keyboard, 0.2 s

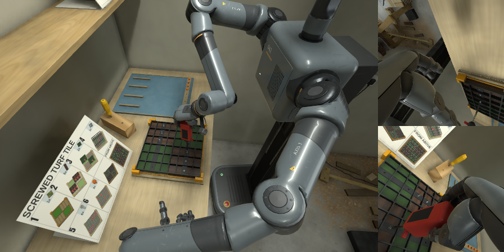R -12 619 513, 10 96 24, -94 2 33, 35, tips 17 20 123, 26 72 125, 6 72 125, -14 43 57. L -48 690 191, -1 24 97, -77 -63 14, 94, tips 17 8 123, 29 -101 125, 6 -103 125, -13 -40 67. Base. Camera 1726, 0 77 63, 100 0 0

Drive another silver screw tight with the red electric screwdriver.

R> f4 x15
